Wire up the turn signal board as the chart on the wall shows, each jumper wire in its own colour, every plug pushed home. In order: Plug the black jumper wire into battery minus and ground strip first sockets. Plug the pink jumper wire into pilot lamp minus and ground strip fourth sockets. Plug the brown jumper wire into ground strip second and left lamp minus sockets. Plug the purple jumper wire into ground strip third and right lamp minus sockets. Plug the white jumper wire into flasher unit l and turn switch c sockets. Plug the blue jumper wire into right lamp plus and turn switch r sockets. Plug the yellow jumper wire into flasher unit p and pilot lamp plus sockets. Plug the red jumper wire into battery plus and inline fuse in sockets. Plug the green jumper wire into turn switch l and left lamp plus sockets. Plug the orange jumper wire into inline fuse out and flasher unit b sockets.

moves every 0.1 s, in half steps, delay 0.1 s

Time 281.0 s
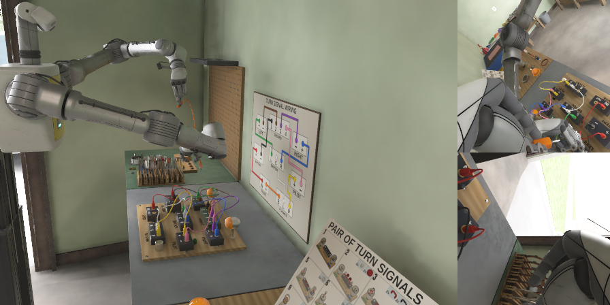C516 R462617640501571571400500501013t515530634i516571635m507547580r489543571e448560535 L449555653516599501491501600001t516462634i517439636m507451567r489453560e363504715

hold
hold
hold
hold
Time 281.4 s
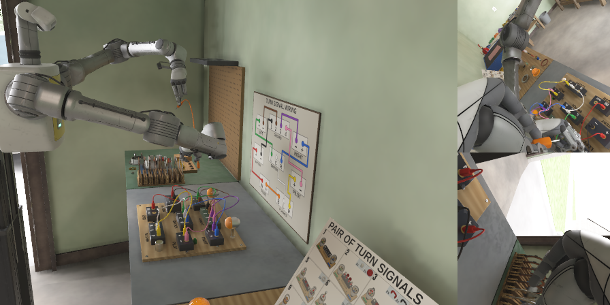C516 R462617640501571571400500501013t515530634i516571635m507547580r489543571e448560535 L449555653516599501491501600001t516462634i518439636m507451567r489453560e363504715

L498498494
hold
hold
hold
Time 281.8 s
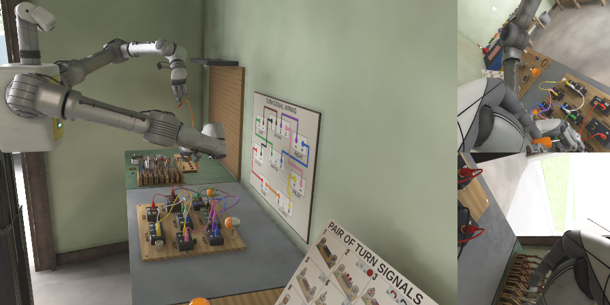C516 R462617640501571571400500501013t515530634i516571635m507547580r489543571e448560535 L449555653516599501491501600001t516462634i518439636m507451567r489453560e363504715

hold
hold
hold
hold
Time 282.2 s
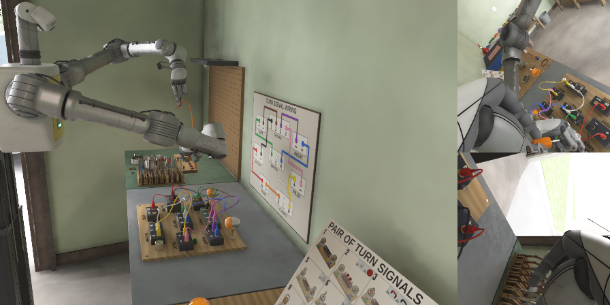C516 R462617640501571571400500501013t515530634i516571635m507547580r489543571e448560535 L449555653516599501491501600001t516462634i518439636m507451567r489453560e363504715

hold
hold
hold
hold
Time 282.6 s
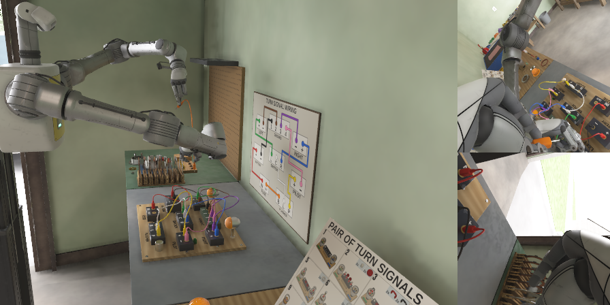C516 R462617640501571571400500501013t515530634i516571635m507547580r489543571e448560535 L449555653516599501491501600001t516462634i518439636m507451567r489453560e363504715

hold
hold
hold
hold
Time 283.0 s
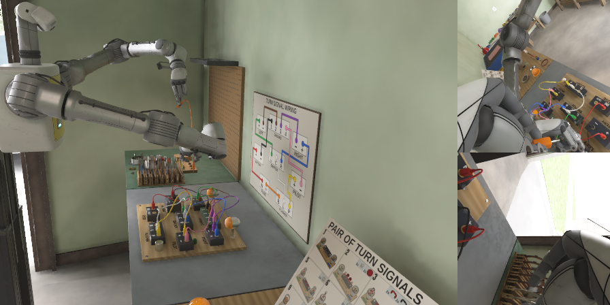C516 R462617640501571571400500501013t515530634i516571635m507547580r489543571e448560535 L449555653516599501491501600001t516462634i518439636m507451567r489453560e363504715

hold
hold
hold
hold
